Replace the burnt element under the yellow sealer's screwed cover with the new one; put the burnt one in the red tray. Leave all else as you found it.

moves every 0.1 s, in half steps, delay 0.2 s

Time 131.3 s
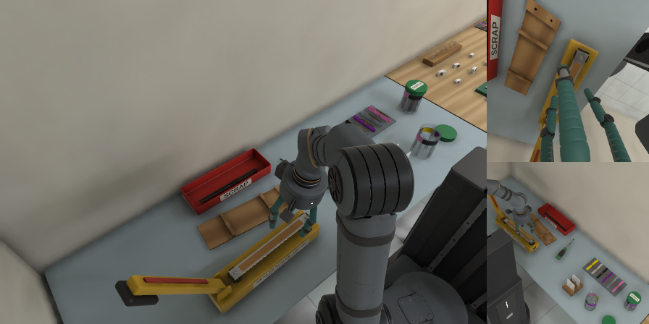C548 R525699377487599506598512517076e539592324

R550502552493600519500
R550500552492600521500
R551502553489598521500
R552508551487598525500
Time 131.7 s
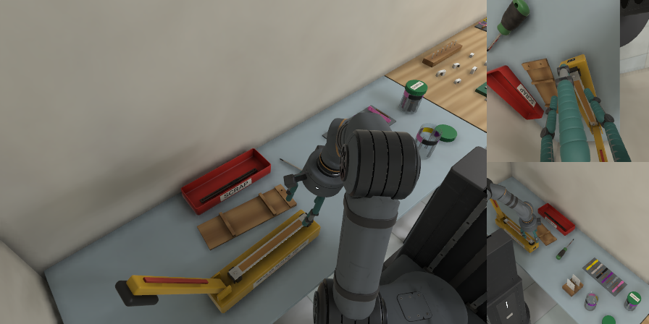C548 R536699389481597512579523443076e544592331

R551512553485600526500
R551516553484598528500
R550520552483598529500
R550520552480596530500
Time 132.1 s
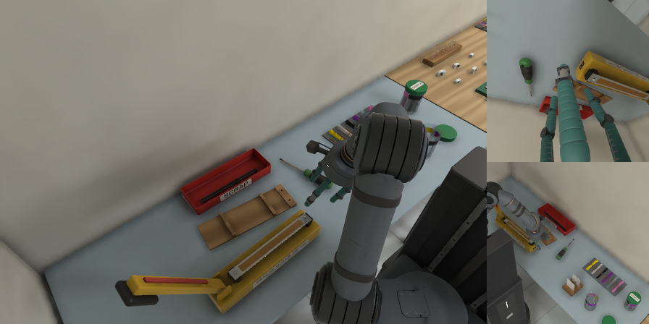C548 R547701400474595518514522403076e551594341

R550520552479596532500
R551520553478596534500
R551520550478590534500
R543518544480576530500
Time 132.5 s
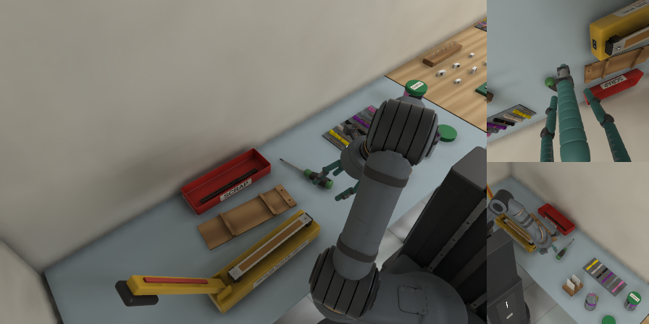C548 R558706412468591525441501419076e560599353

R532514534484560523500
R518506518492534512500
hold
hold
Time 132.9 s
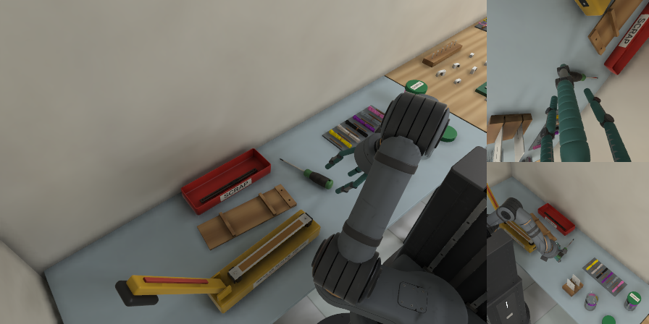C548 R566710421464588529411477461076e569603363

hold
hold
R483512512512498513478
R467524526522500527500
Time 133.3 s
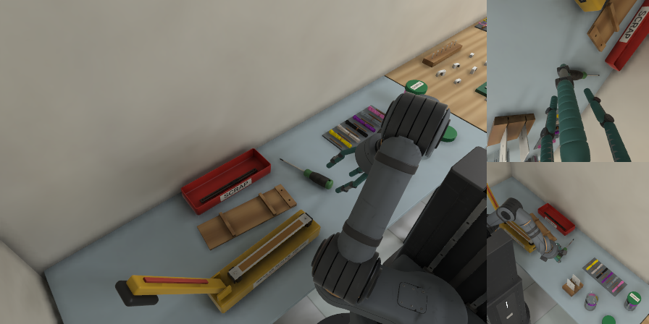C548 R567709421464588530411476462076e570603363

R456534538530500538500
R453536543534500540500
R464536536528502528500
R474534525517502515500
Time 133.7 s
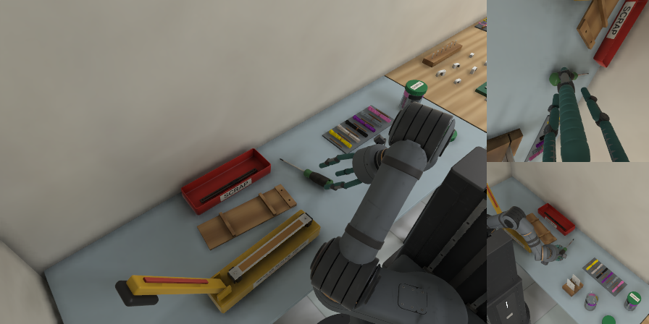C548 R559715427446573543417465457057e576611366

R482528513
R491520509
R495512504502500501500
R497506501502500501472
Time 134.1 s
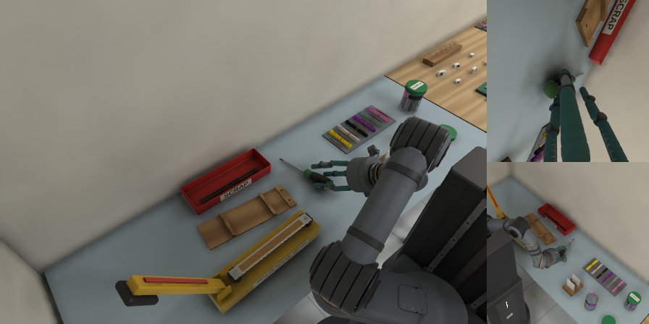C548 R554722431440562550421461453054e581624371

hold
hold
hold
hold
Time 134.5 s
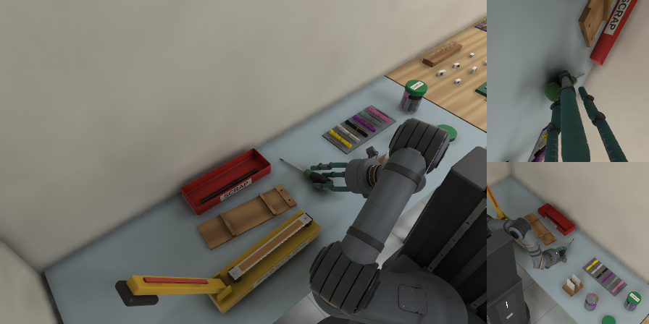C548 R553723432439561551421461453045e581626371

hold
hold
hold
R495476504514486487500
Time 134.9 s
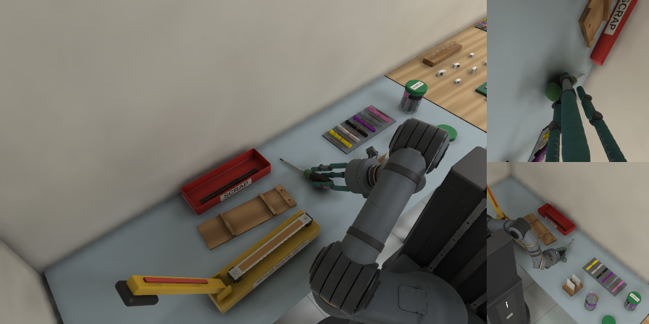C548 R553723432439561551421461453039e581626371

R491452509527470473500
R486440511540456462500
R484436514550446456500
R480434517557438450500
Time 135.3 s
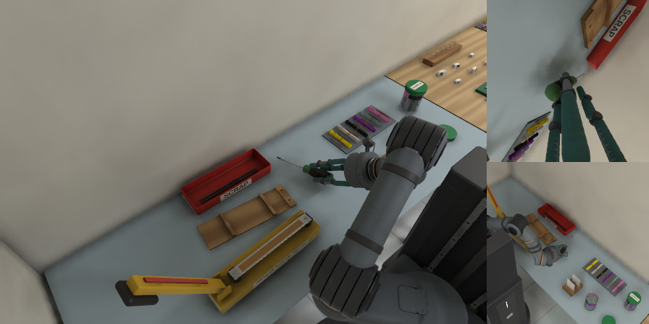C548 R552716433440563550425479437039e578622369

R479434519559434447500
R480438517559434447500
R480444517558436449500
R480448517558434449500
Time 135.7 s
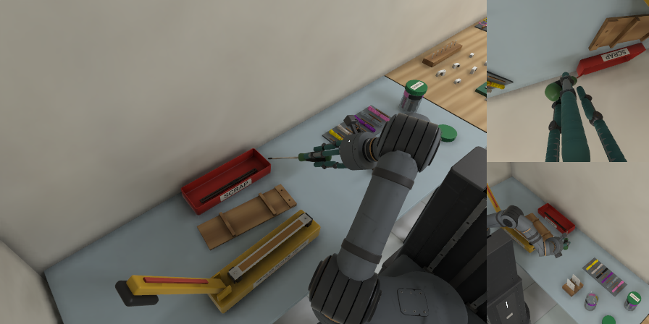C548 R548702436441565549465534413040e571615363

R480450517557434450500
R480456517557434450500
R482464518555434449500
R482476518554434451500
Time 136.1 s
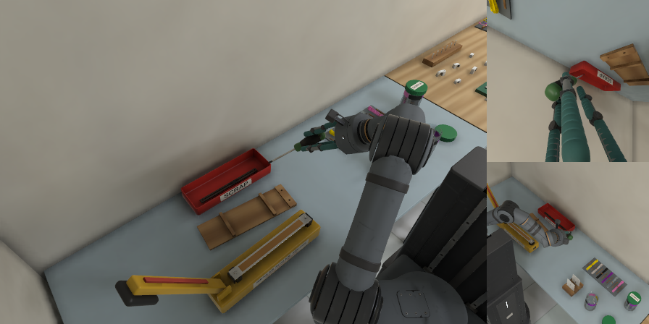C548 R543691440442566548527571435040e565612359

R480488517554432451500
R480502517556434452500
R483510516553434453500
R484514514546442458500
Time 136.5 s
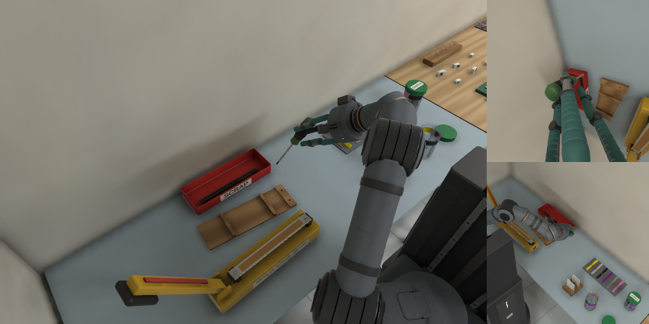C548 R539687444443568546574567492040e562613359

R485516512538452465500
R492516507524472479500
R499516502509490491510
R501508498501498498505
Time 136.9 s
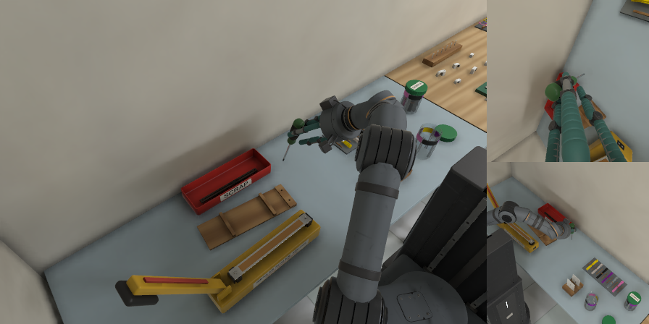C548 R535690446444569546582538542040e560618360

hold
R500500500
R500500500498502499500
R501502498488500487500
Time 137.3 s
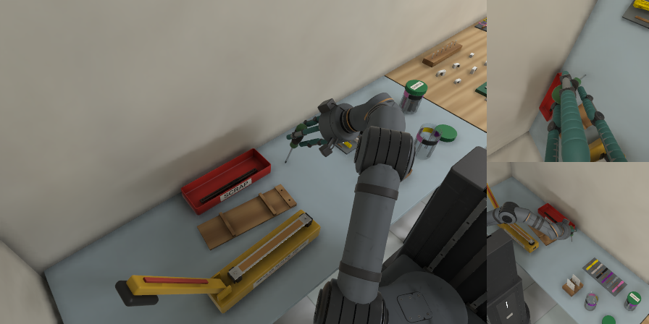C548 R536692446445570546582536545045e560619360

R503502495479500476500
R502502501476500472500
R499504502477500475496
R499506502480500477500
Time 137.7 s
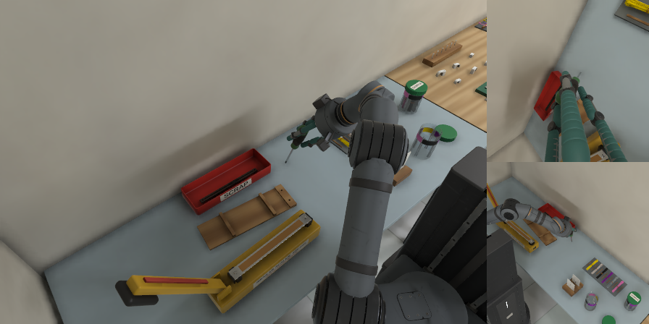C548 R536692446454580538586530541045e557616362

R499506502483500480494
R499504502487500482500
R499504502486500484496
R497504501488500485500
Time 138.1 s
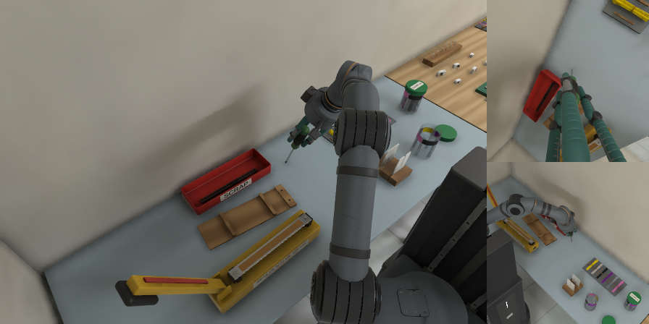C548 R536693446468591526590521537037e551615369

R497504501488500487485
R497502501490500488500
R499502502492500489500
R500504500493500492500
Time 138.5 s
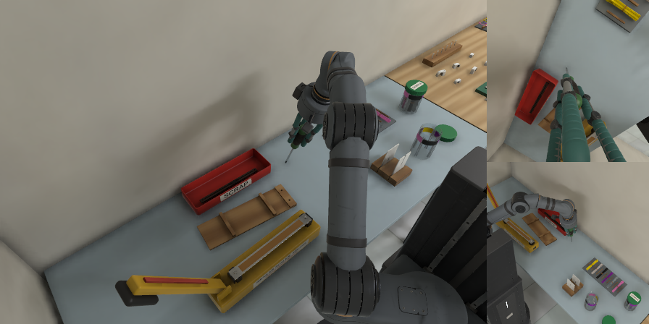C548 R536694446479596517592514536033e547615375

hold
R499504497496500498500
hold
hold
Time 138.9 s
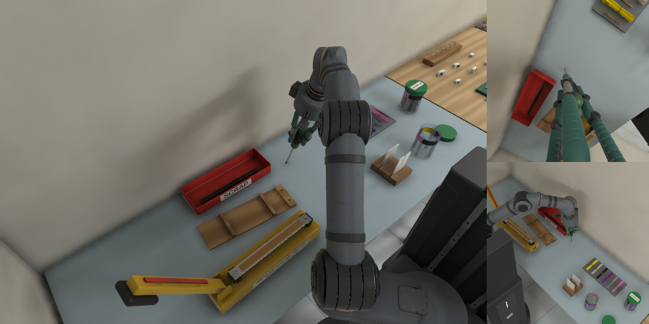C548 R536693447483597515593511535032e545616377

hold
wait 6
R499486479497484496500
R500464460497464492500
R500440442502446487500
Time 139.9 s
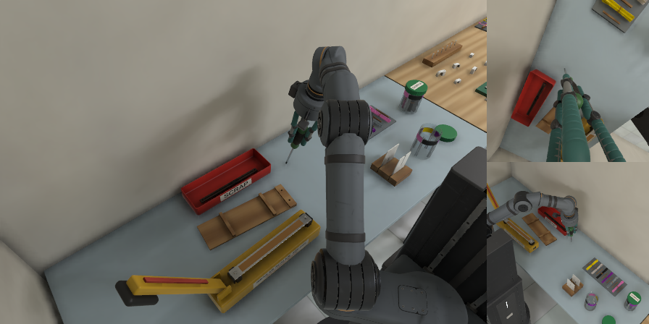C548 R536693446484598514593510536031e545616378

R499428428501434485500
R500432421499428484500
R499440419498424486500
R498450411497418485500
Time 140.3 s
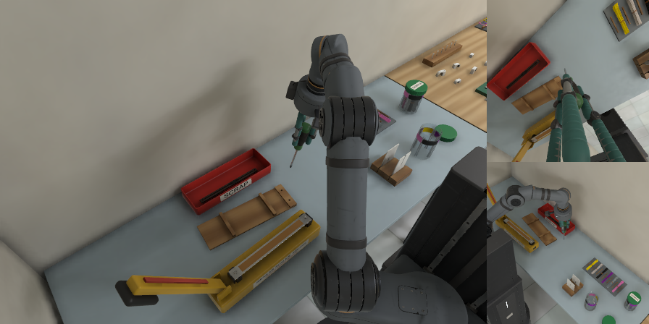C548 R536680433489599510570501571031e544607369

R500458403497414485500
R497468400496408487500
R498476398494404490500
R500488399495404493500
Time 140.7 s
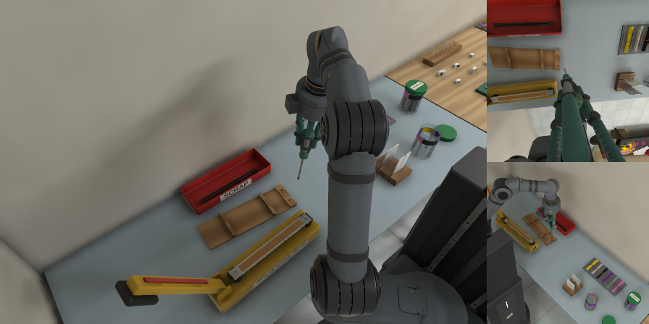C548 R536670414496600504515496599031e541597354

R499498401496406494500
R498504411497418496500
R497504431498436499500
R498504463498462499500
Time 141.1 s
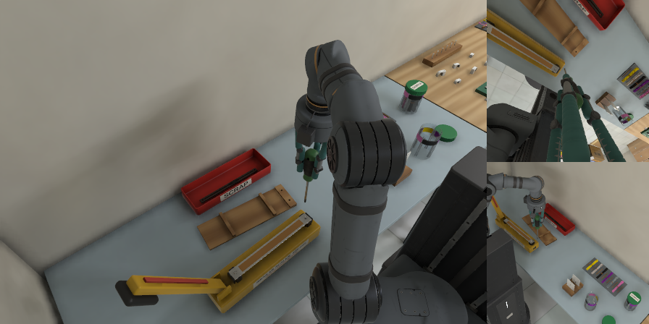C548 R536668393500600501448499585031e540590335

R501502489
hold
hold
hold
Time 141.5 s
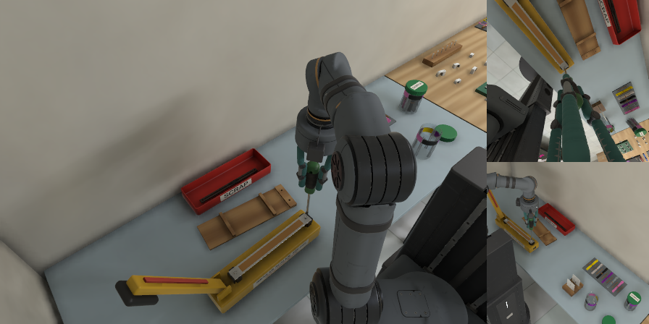C548 R536669386500600500430500571031e540589327

hold
hold
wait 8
R499510497
R499518497
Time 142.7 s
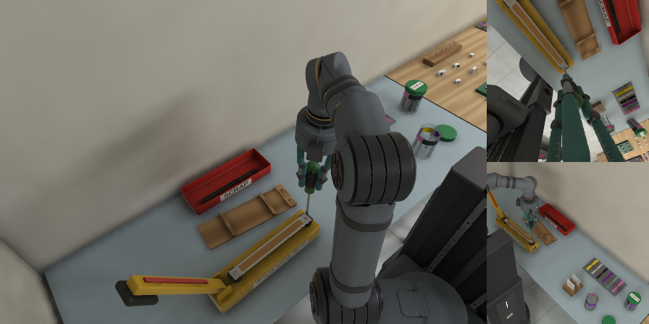C548 R536669386500600500430500571031e540589327

R499518497
R500512500500502500500
R500510500500512500500
R500510500500526500500
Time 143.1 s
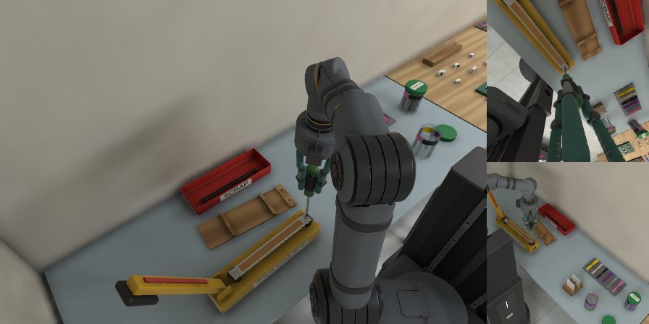C548 R536672385500600500430500571031e540589327

R502506501500560500500
R501506503499594502500
R503506504497612501500
R504506502498614499500
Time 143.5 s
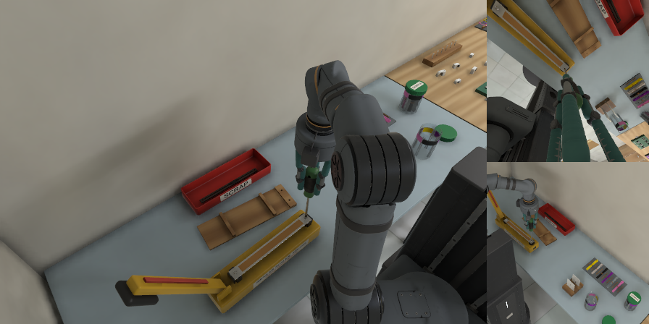C548 R536673385500600501449499586031e540589327

R503506499500614500500
R503506499500614500500
R503506499499612502500
R503506499497612501500
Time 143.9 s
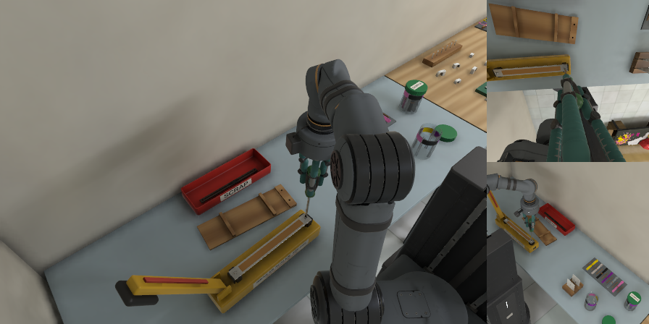C548 R536673386500600501530499595031e540589328

R503506499499614502500
R502506496500614500500
R502506496500612500500
R502506496500612500500
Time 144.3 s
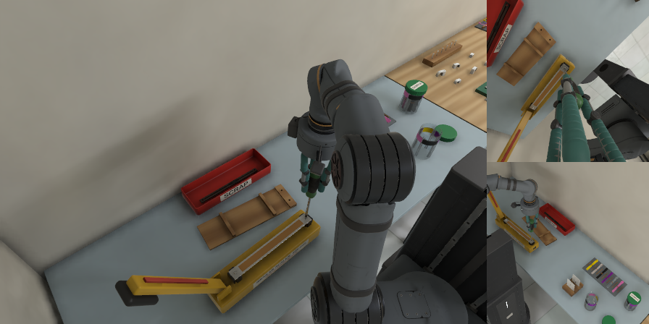C548 R537673386500600500591500541031e540590328

R499506497499614502500
R499506497500614500500
R497506496500614500500
R499506497500614500500
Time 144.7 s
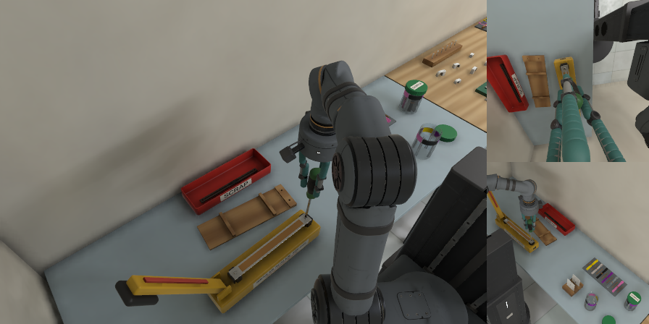C548 R537673385500600500592500460031e540590327

R499506497499614502500
R498506499500614500500
R496506498498614499500
R496506500500614500500
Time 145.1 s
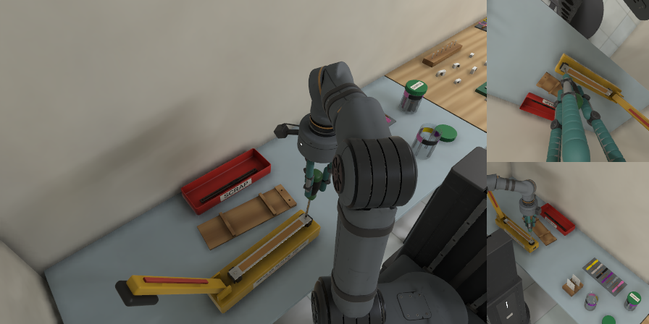C548 R537673384499600500530500405031e540590326

R496506500500612500500
R497506501500612500500
R497506501498614499500
R498506504498614499500
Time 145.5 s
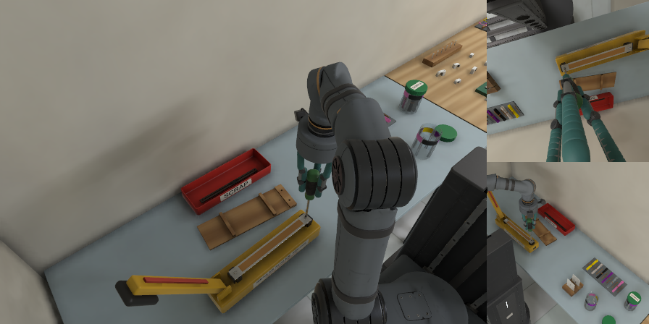C548 R536673384500600500449500414031e540590326

R498506504500614500500
R499506502500606500500
R499506502500566500500
R500506500498524499500
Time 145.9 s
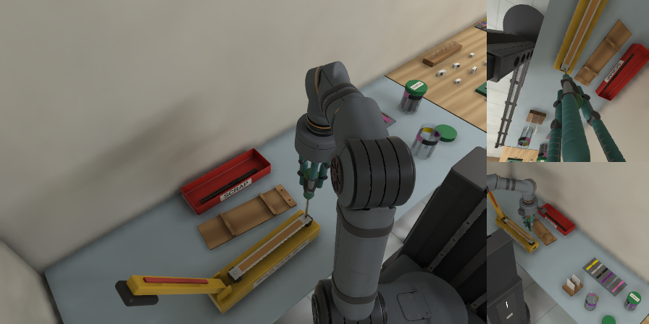C548 R536673385500600500402500482031e540590326

R500506500498504499500
hold
hold
hold
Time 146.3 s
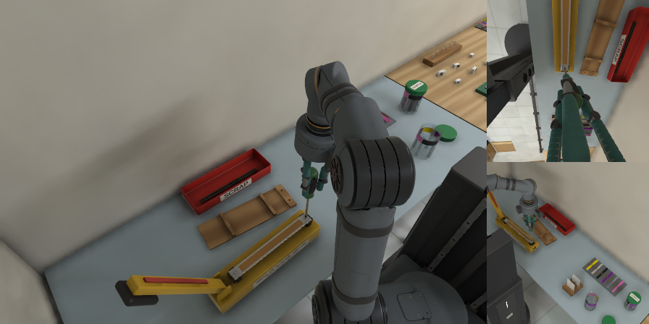C548 R536673385500600500401500511031e540590326

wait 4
R501498498500484500500
R501492498500462500500
R501492498498428499500
R501496498500398500500
R503498499500384500500
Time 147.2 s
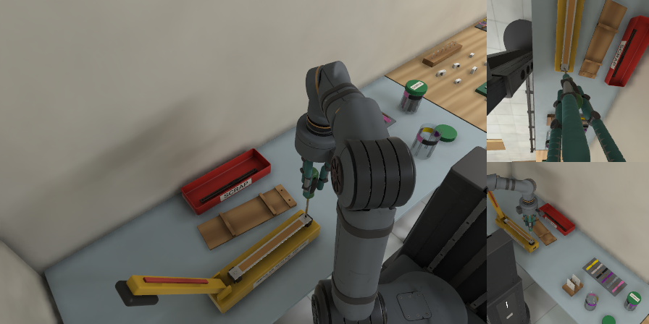C548 R536672385500600500400500497031e540590326

R504498497500382500500
R504500497500382500500
R504500500500382500500
R504500502500380500500e503508499
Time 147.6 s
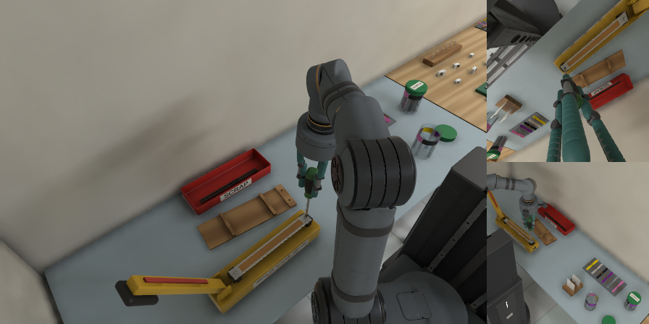C548 R536672384500600500434500425031e540590326

R504500502500380500500
R504500500502382501500
R503500504502382501500
R502500505501380498500
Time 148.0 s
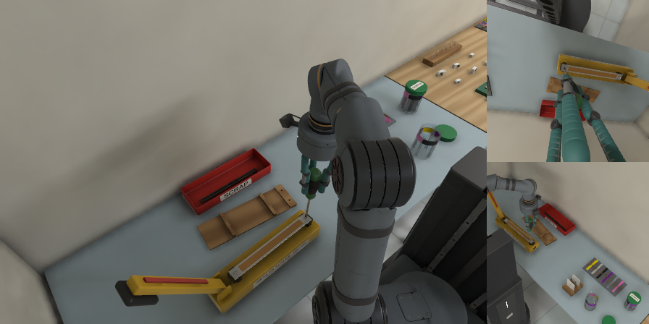C548 R537672384500600499517499401031e540591326

R500500504501380498500
R501500503500382500500
R499500502500382500500
R498500504500380500500
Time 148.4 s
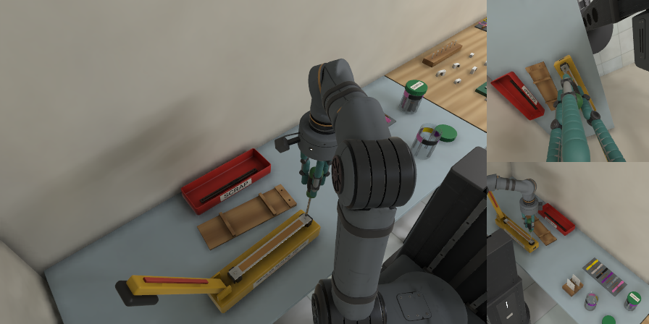C548 R537672385500600501588500452031e540590326

R498500504498382499500
R496498503498382499500
R496498503500380500500
R497500501502382501500
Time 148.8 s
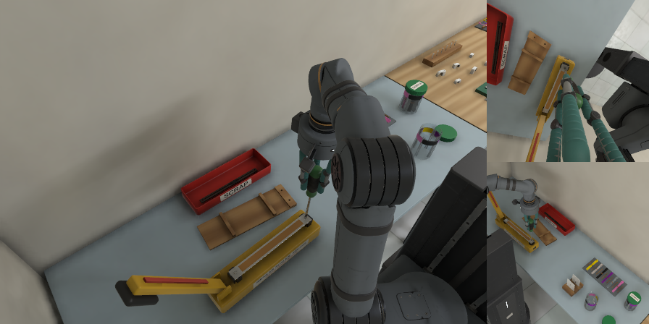C548 R537672386500600500593500538031e540590327

R498500499500386500500
R498500499500412500500
R497500501500442500500
R498500499500472500500
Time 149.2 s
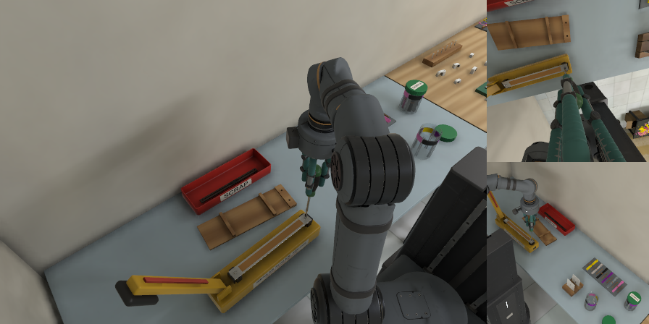C548 R536672386500600500530500595031e540590328

hold
R500500500500498500500
hold
hold
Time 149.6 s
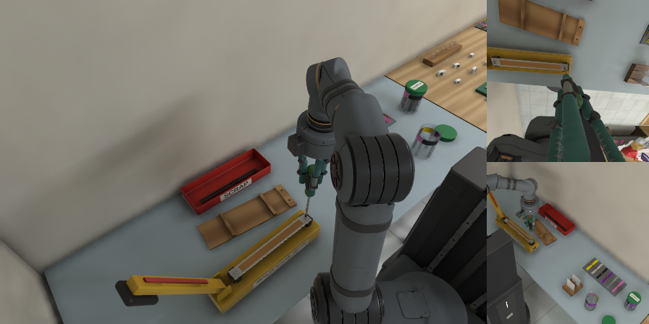C548 R536672386500600500503500600031e540590328

hold
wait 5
R502506501500504500500
R503510499500514500500
R503508499500552500500
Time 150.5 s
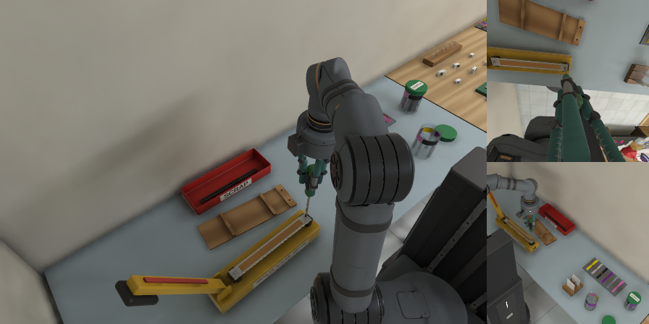C548 R536672386500600500503500600031e540590328

R503504499500594500500
R504504500498614499500
R503504499498614499500
R503504499500614500500
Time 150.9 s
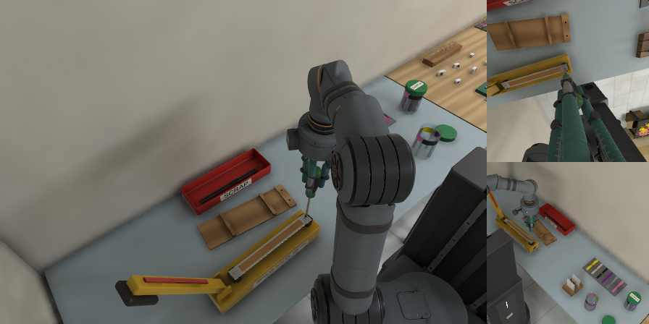C548 R537673386499600500550500587031e540590328

R504504497500616500500
R502504496500616500500
R501504498498618499500
R501504498500616500500
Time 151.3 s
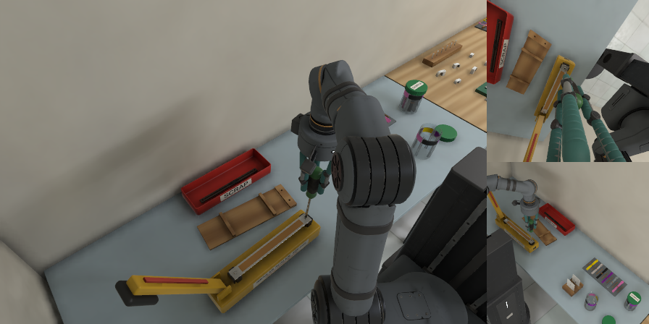C548 R537673386499600500598500519031e540590327

R502504496500616500500
R499504497500616500500
R499504497500616500500
R498504499500616500500
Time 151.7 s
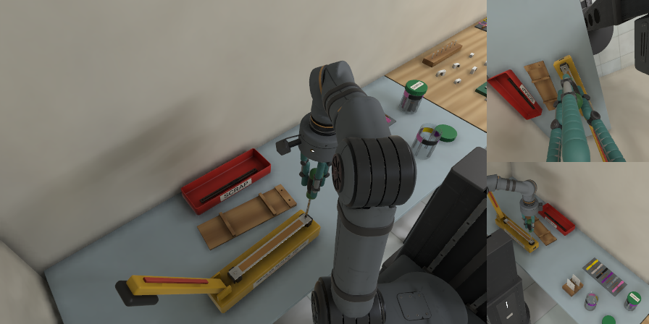C548 R537673385499600500578500437031e540590327

R498504499500616500500
R498504499500614500500
R498504499500614500500
R497504501500616500500
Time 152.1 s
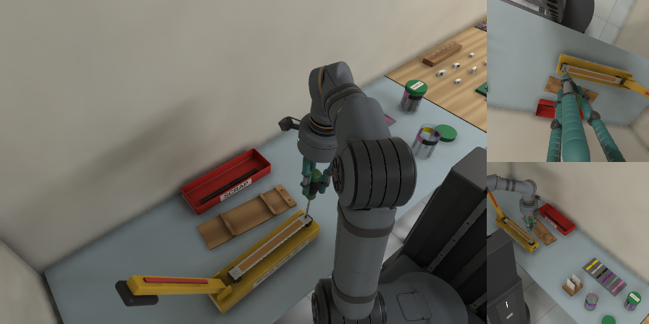C548 R537673384499600500502500400031e540590326

R497504501498616499500
R497504501498614499500
R497504501498616499500
R499504502500616500500
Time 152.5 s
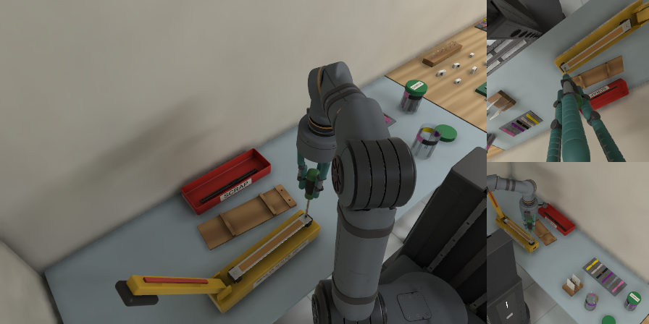C548 R536673385499600500426499433031e540590326

R499504502500606500500
R499498502498552499500
R500492500498488499500
R501490498500432500500
